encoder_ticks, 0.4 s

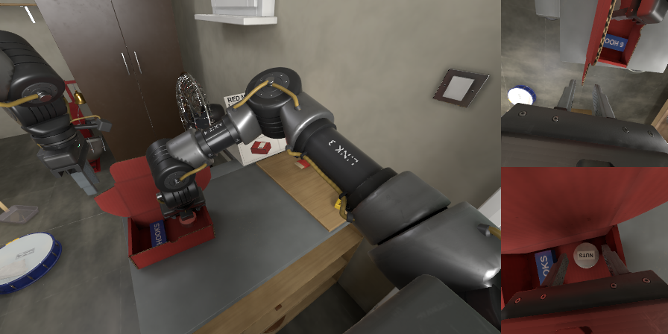R joints 104 2 -116 97 -66 -17 5, 589 -40 916, 47 0 -88, -1 -100 0, 63. L joints 121 6 -128 66 -70 43 -123, 630 150 1074, 0 -3 -100, -100 1 0, 32. Torso joints 708. Base. Camera 129 -38 1416, 70 -35 -62, -44 -90 0
3233,2076,731,3156,1300,1852,2104,63,3428,2115,592,2801,1255,2538,654,32,708,0,0,2048

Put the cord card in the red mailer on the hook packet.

3338,2202,767,3283,1263,1915,2097,63,3427,2110,590,2795,1255,2541,652,32,708,0,0,2048
